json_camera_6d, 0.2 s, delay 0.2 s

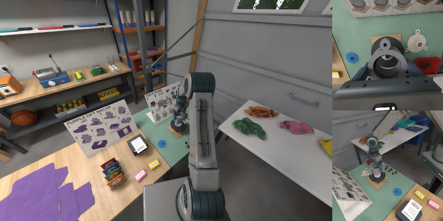R 109 45 911, 0 74 67, 78 -42 46, 95. Base. Camera 822, 0 -73 -68
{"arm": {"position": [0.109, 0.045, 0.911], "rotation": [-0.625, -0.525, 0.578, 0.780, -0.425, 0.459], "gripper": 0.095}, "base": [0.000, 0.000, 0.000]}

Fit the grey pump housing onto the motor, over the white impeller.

{"arm": {"position": [0.109, 0.069, 0.932], "rotation": [-0.625, -0.526, 0.576, 0.780, -0.424, 0.459], "gripper": 0.085}, "base": [0.000, 0.000, 0.000]}
